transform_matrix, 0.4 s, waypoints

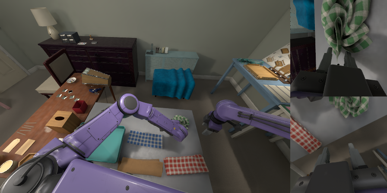R 446 -280 162, 0 0 -100, 98 -17 0, 52. L 502 -103 36, 64 6 -77, -77 -7 -64, 34. Base. Camera 127 18 730, 64 15 -75, 23 -97 0
right matrix: 0.173 0.985 0.000 0.446 0.985 -0.173 -0.002 -0.280 -0.002 0.001 -1.000 0.162; gripper: 0.052
left matrix: 0.089 -0.766 0.636 0.502 -0.996 -0.067 0.060 -0.103 -0.003 -0.639 -0.769 0.036; gripper: 0.034
base: 0.000 0.000 0.000

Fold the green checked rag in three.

left matrix: 0.088 -0.766 0.637 0.502 -0.996 -0.066 0.058 -0.103 -0.002 -0.639 -0.769 0.035; gripper: 0.024
